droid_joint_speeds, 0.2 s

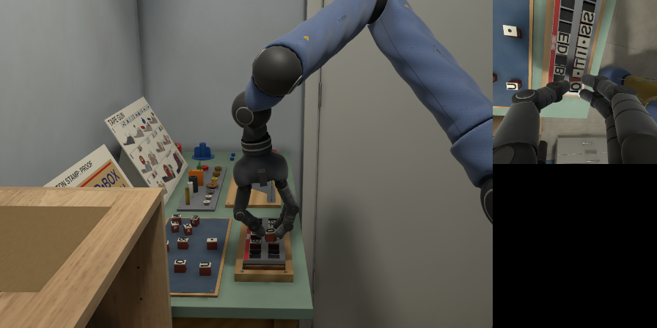R joints -12 135 17 123 -73 41 -27, 523 -468 100, -16 -5 -99, -95 28 14, 17, tips 0 -20 176, 15 20 178, -15 20 178. Torso joints 382. Base. Camera 875 383 523, -32 -90 -29, -94 34 -1

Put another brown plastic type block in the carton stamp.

[-0.03, -0.02, 0.06, 0.04, -0.01, 0.02, 0.38, 0.98, 0.000, 0.000, 0.000, 0.000, 0.000, 0.000, 0.000, 0.000, 0.000, -0.006, 0.000, 0.000, 0.00]
